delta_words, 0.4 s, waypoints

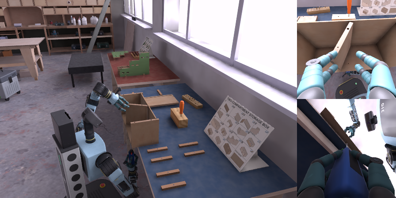R -140 1127 1338, 0 -100 1, -59 -1 -81, 15, tips 19 -15 129, 19 16 130, -19 18 130, -19 -17 130. L -165 700 1351, 73 67 14, 18 0 -98, 43, tips 19 30 131, 19 -29 133, -19 -30 130, -19 30 131. Base. Camera 1735, 0 43 90, 100 1 0

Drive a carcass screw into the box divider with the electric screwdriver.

R up 1 tipaway 0 close 15t498536477i503449446m503448442r502552438 L left 4 up 6 away 30 tipnear 2 cw 16 close 6t500500500i500506493m500524494r500500500 B500500500
